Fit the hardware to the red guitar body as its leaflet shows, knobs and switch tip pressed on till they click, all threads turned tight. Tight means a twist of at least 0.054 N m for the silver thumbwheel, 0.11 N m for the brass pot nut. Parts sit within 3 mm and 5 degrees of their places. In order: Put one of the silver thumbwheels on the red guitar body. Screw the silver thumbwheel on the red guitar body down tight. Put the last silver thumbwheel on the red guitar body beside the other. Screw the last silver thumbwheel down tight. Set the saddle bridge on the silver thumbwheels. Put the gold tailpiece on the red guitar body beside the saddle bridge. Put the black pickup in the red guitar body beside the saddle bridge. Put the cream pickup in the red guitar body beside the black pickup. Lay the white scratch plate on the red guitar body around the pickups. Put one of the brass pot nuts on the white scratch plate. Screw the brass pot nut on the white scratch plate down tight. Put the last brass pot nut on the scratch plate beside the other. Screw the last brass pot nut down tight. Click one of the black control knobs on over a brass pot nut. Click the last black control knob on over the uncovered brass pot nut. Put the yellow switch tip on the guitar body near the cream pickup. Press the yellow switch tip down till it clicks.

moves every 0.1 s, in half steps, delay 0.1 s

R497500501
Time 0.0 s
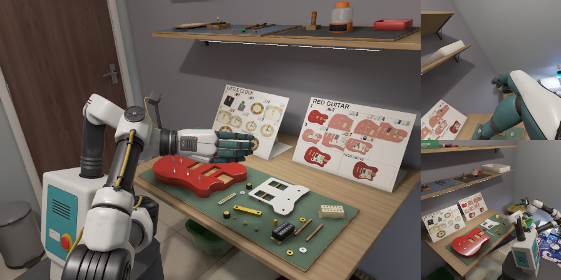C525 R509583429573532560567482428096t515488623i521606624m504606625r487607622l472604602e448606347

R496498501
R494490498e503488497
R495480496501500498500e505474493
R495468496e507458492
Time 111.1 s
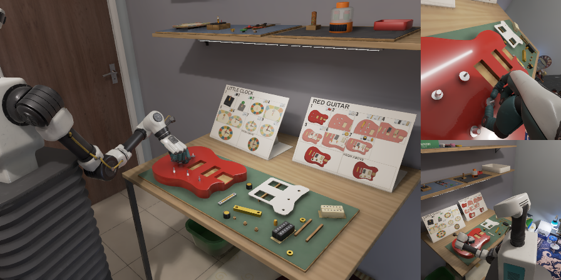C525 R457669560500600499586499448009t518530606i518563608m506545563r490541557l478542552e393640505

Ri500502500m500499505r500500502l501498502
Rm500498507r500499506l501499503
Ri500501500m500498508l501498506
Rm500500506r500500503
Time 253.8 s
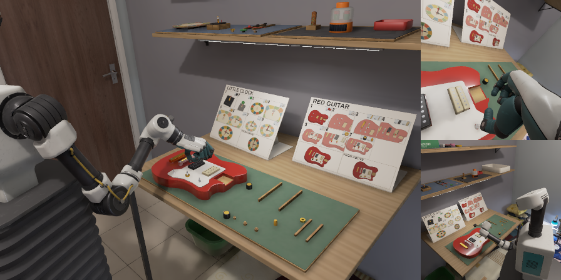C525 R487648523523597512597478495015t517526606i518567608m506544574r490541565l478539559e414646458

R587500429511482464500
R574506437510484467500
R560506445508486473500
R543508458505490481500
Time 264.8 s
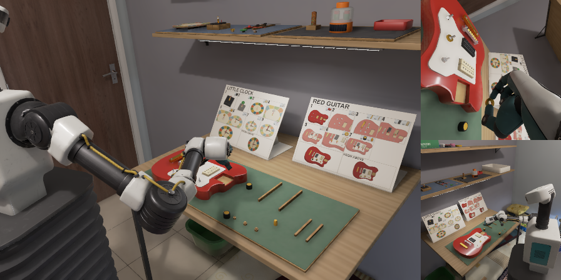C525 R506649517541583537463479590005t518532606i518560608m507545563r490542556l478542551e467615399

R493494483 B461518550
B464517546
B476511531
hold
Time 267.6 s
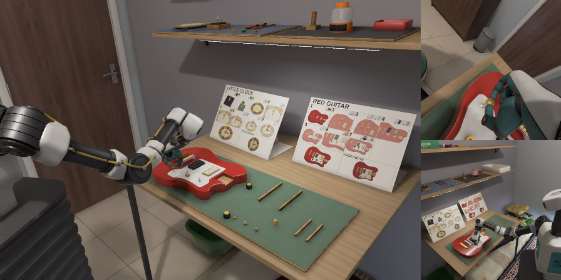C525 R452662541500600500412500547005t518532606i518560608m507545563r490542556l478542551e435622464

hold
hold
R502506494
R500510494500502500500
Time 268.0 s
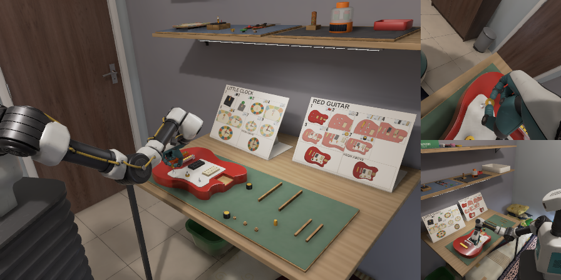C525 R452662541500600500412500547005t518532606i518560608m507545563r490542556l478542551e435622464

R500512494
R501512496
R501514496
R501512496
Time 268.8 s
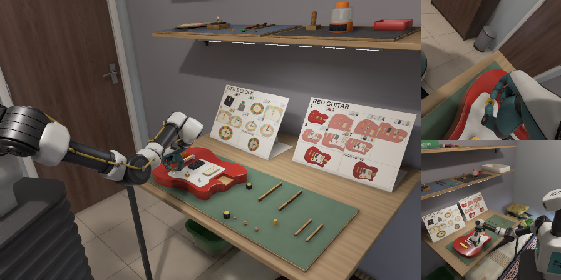C525 R452667541500600500412500548005t518532606i518560608m507545563r490542556l478542551e434623464

R501512496
R501512496
hold
R499500496t499505497i501492497r500501499
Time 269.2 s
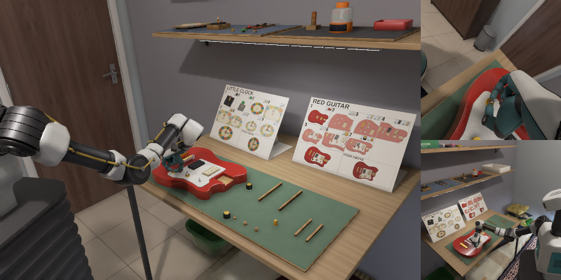C525 R452668541500600500412500548005t518532606i518560608m507545563r490542556l478542551e434623464

hold
hold
hold
hold
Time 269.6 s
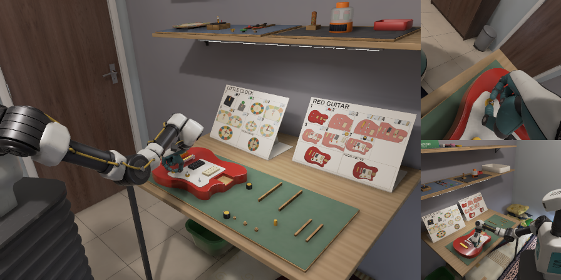C525 R452668541500600500412500548005t518532607i518559608m507545563r490543556l478542551e434623464

hold
R503504492502540501500
R503506492503580499500t500509496i502490495
R503508491502598501500t500510495i502489494
R503508491500606500500
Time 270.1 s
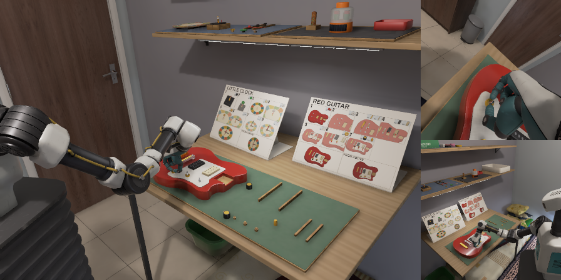C525 R452668541501600500429500570005t517532607i518559608m507545563r490543556l478542551e434630455

R505508493500610500500t502510495
R503508492502612501500
R503508492502612501500
R503508492499612502500
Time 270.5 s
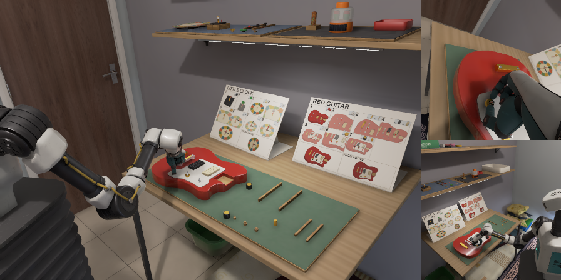C525 R452668541501600501500499600005t516533607i518560608m507545563r490543556l478542551e423641444

R503508492499612502500
R501508492500614500500
R501508492498616499500
R500508494497616501500
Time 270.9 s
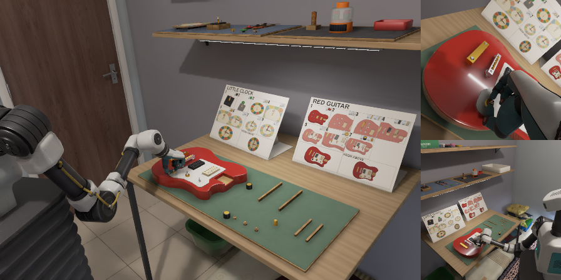C525 R452668541500600501573499569005t517532607i518560608m507545563r490543556l478542551e405644450

R500508494498618499500
R500508494500618500500
R499508496500618500500t502509495i502490495
R500506494498584499500t501504498i501495498
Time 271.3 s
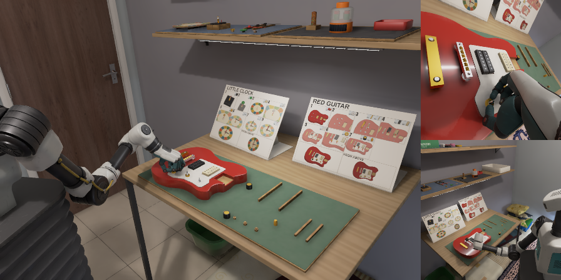C525 R452668540500600501600500491005t517532607i518559608m507545563r490543556l478542551e399636466

R502506494498538499500t501500500i500501500
R502506494t500497500i499503500
Rt500495501i499505500
hold
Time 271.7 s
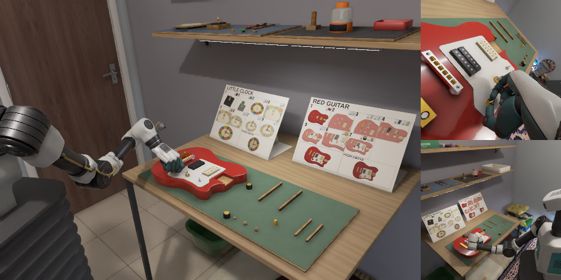C525 R452669540501600501589499455006t517532606i518560608m507545563r490543556l478542551e400630474

Rt500498500i500502500
Rt501501499i500501500m500499504r500499502l500499501
Rm500500506r500498506l501498505
Rm500500506r500499504l500499503
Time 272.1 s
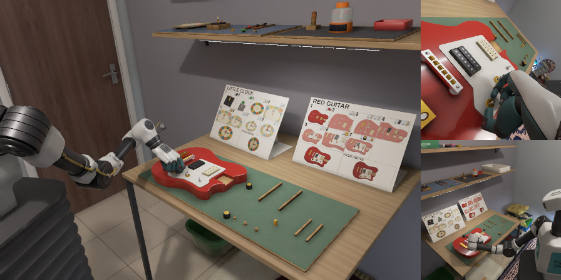C525 R452669540501600501589499455012t517528607i518564608m507544564r490542556l478542551e400630474

Rm500500506r500498504l501498505
R501502496499466502500m500499505r500499505l501499504
R503502497499420502500m500499504l501499504
R502504494500394500500r500501503
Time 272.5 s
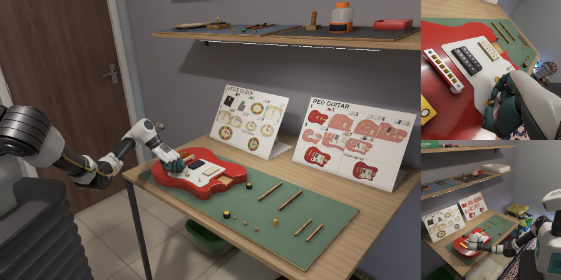C525 R452669540500600500593500464010t517529606i518565608m507544572r490540562l479539557e400631472

R504502495503386499500r500500502l500500501
R503502497500384500500r500500501
R505502498500386500500
R505502498500386500500m500500501
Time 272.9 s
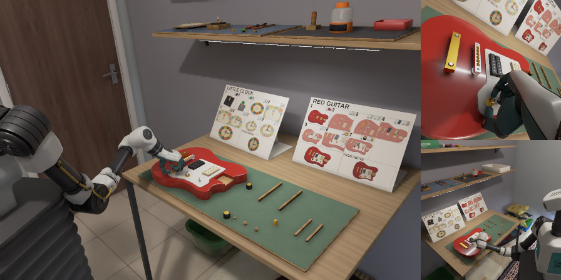C525 R452669540500600500590500543010t517529606i518565608m507543574r490540566l478539559e400642456

R505504498502388501500
R505502498502390501500
R503502497502392501500
R503502499502390501500
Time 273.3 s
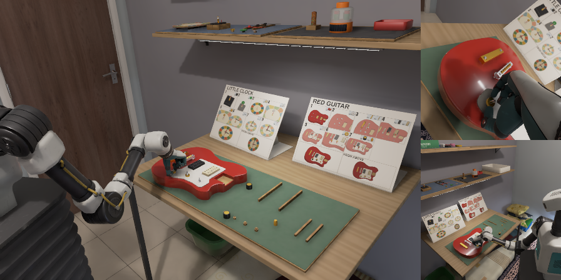C525 R452669540501600500529500596010t517529606i518565608m507543574r490540566l478539559e416643445

R501504498499388502500
R503500499499390502500t500505500i501495500
R501500496499392502500
R501500496499396502500i500495500
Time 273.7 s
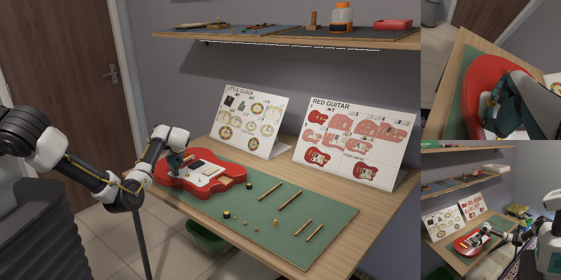C525 R452669541502600500451501587009t517530606i518564608m507543574r490540566l478539559e431634449

R499500496501420503500t500500499i500499499
R499498496501458503500t500501498i500496497m500500499
Rt501505497i502492496m500500497r500500497l501500498
Ri501494497
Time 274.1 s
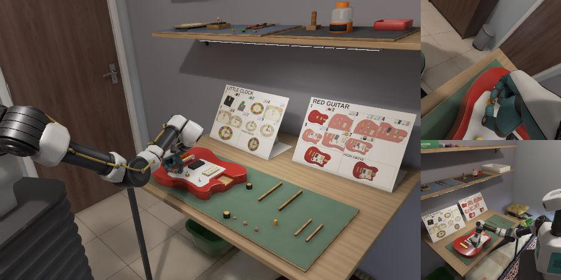C525 R452669541500600501412500548005t518532606i518561608m507543574r490540566l478539559e434624463

Rt501502499i501496498m500500497r500500497l501501497
R504502495498526499500t501504498i501495497m500500497r500500497l501500497
R504504495498566499500i501494497m500500497
R504504495500596500500t500502499i501496498m500500497r500500497l500500498
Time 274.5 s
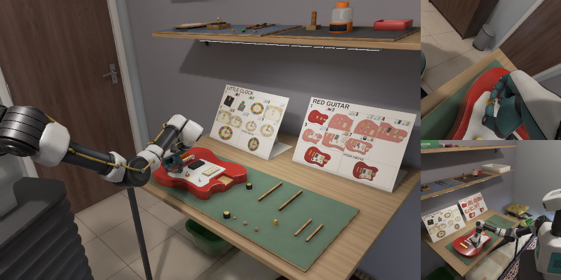C525 R452669541501600500415500553004t518533606i518560608m507543570r490540562l479540556e434625461

R504504495499610502500t500503499i501495498m500500497r500500497l500500498
R504504495499612502500t500504498i501494497m500500497l500500498
R504504495502612501500t500505497i501492496m500500497r500501498l500501498
R504504495503612499500t501507497i501491496m500500497r500501498
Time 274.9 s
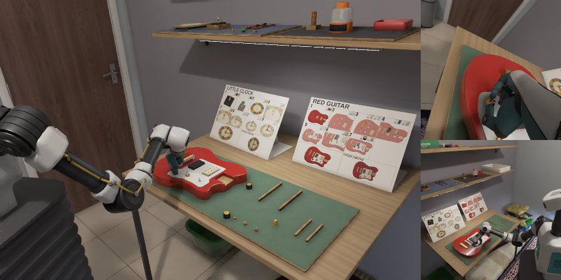C525 R452669541500600499474501597004t518533606i519561608m507543567r490540559l479539554e428637446

R504504495501612498500i501491495m500501498l500501499
R504504495499614497500m500501498r500501499l500501499
R504504495498612499500t500509496i502489495m500501499l500501499
R502504494500614500500m500501499r500501499
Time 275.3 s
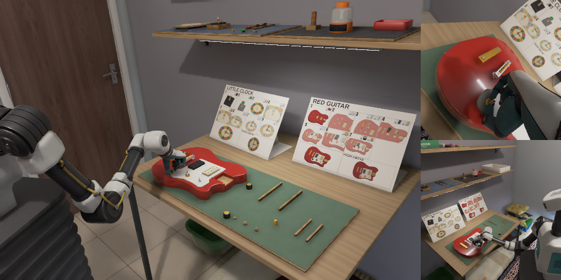C525 R452669541500600500553501585004t519533606i518561608m507544564r490541557l478541552e410644447

R502506494501616498500
R502506494499616497500
R501506496498616499500r499502499
R501506496498616499500
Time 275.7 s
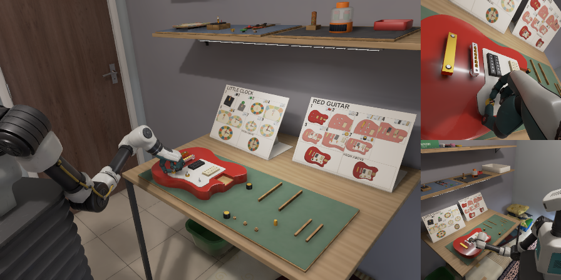C525 R452669540500600500598500518005t519533606i519560608m507545563r490541556l478541551e399640461

R502504494498596499500t500506497i501494497r500501500
R502504494498552499500t500501500i500499500r501499500
Rt501498500i500502500
Rt501495500i500504500r500499500
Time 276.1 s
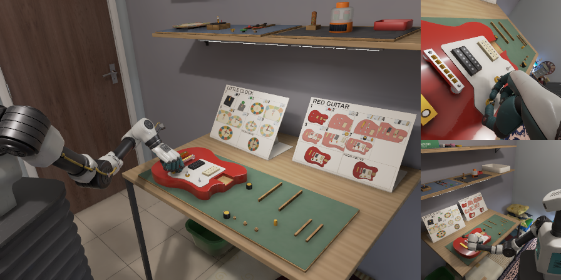C525 R452669540501600500589499455005t518533606i519560608m507545563r490543556l478541551e400629475

hold
hold
Rt499500500i499502499m500499505r500499504l500499501
Rm500498507l501498505
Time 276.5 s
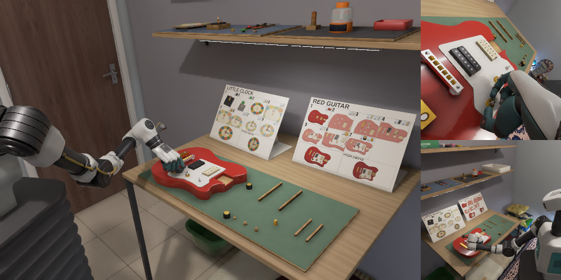C525 R452669540501600499589499454012t519528606i519564608m507545563r490542556l478541551e401629475

Rm500499508r500499507l500499504
Rm500500506l500499503
R501502496501478503500m499500505r500500504l500500502
R503504497501434503500
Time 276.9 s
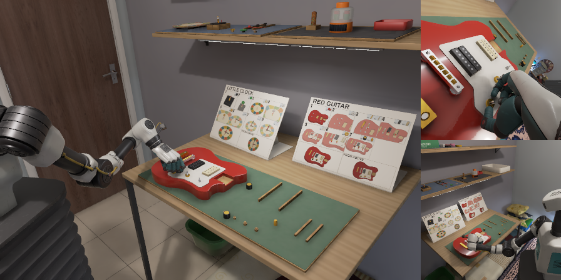C525 R452669540501600499589499455011t518529606i518565607m507543571r491540563l478540555e401629475

R504504495501398503500r500500502l500500502
R504502495500386500500
R503500497501386498500l500500502
R503502497502384501500l501499502
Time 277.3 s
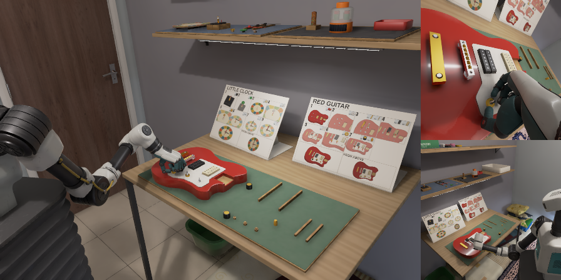C525 R452669540500600499599501516011t518529606i518565607m506543574r491540565l478540557e399639461

R505502498502384501500
R505502498502386501500
R503502497501388503500
R503502499501390503500
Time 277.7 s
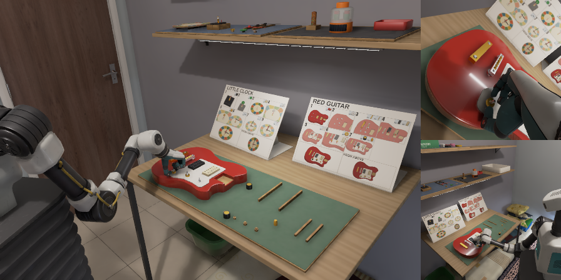C525 R452669541501600499553500585011t518529606i518565607m506543574r491540566l479539559e410644448

R503502499501390503500
R503502497499390502500
R503502497499390502500t500501500i500499500
R503500499501392503500t500505500i500495500
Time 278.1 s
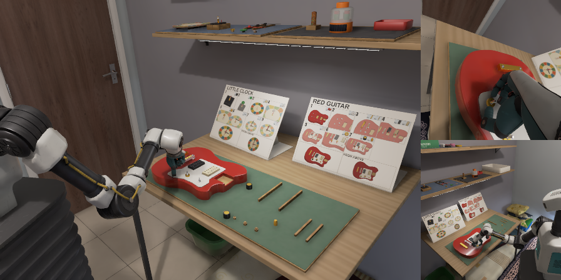C525 R452669541501600499475501597011t518529606i518565607m506543574r491540566l479539559e427638446

R501500498501396504500
R499498496501408503500i500495500
R498498495501446503500t500501500i500501500
R499500496t500500499i500497499
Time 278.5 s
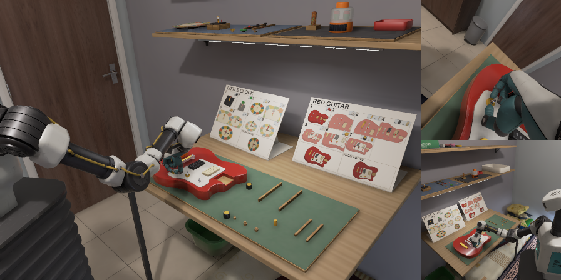C525 R452669541501600500416501555005t518532606i518562608m506543574r491540566l479539559e434625461

R502502494500498500500t500501498i500497498m500501498r499500498l500501498
Rt501502498i501495498m501500497r499500497l500500498
Rt501503499i501495498m501500497l500500497
R503502497500514500500m500500497r500500497l501500497
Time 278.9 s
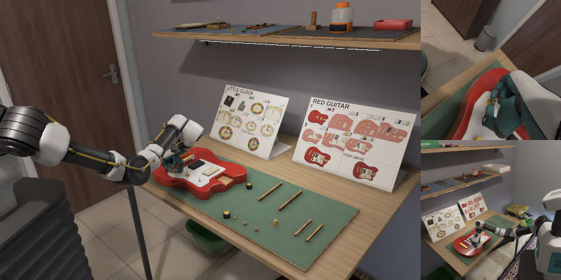C525 R452669541500600500412500548005t517533605i518561607m506544572r490540564l479539558e434624464

R503504497500550500500t500503499m500500497r500500497
R506506496501584498500t500504499i501495498m500500497l501501498
R504506495501602498500m500500497r500501497l500501498
R504506495502612501500t500505498i501494497m500500497l500501498
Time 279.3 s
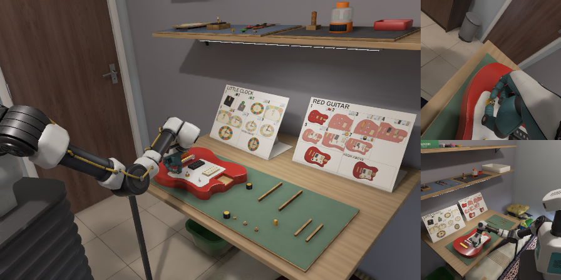C525 R452669541501600499432501573004t518533606i518560608m506543568r490540561l479539555e433630455

R504506495502612501500t500506497i501492496m500500497r500501497l500500498
R504506495502612501500t500507497m500500497l500501498
R504506495500610500500t500508496i502491495m500501498r500501498
R504506495501612498500t500509496i502490495
